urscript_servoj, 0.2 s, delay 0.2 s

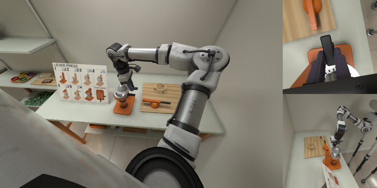R joints 11 116 -91 106 -69 98 164, 596 278 221, 8 -26 -96, -94 -34 1, 17. Torso joints 632. Camera 241 36 623, 61 30 -73, 45 -89 0
servoj([0.1850, 2.0202, -1.5862, 1.8447, -1.2076, 1.7042, 2.8539])
rq_move(215)
set_torso([0.632])

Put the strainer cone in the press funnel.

servoj([0.0963, 2.0104, -1.6279, 1.8011, -1.2075, 1.6892, 2.9386])
rq_move(254)
